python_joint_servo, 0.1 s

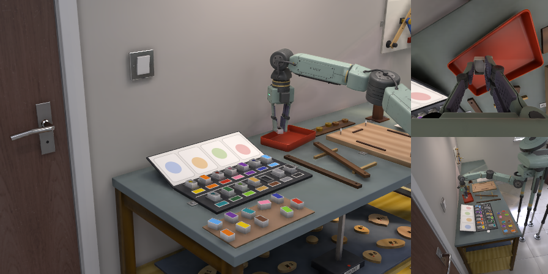R joints 27 103 -91 53 -78 97 46, 887 1 54, 0 0 -100, -34 -94 0, 21. Torso joints 558. Base. Camera -503 1251 685, 78 -52 -34, -56 -83 -1
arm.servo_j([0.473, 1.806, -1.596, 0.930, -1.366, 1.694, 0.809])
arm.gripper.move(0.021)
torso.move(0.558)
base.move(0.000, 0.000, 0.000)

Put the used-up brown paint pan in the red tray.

arm.servo_j([0.481, 1.809, -1.608, 0.901, -1.359, 1.692, 1.017])
arm.gripper.move(0.011)
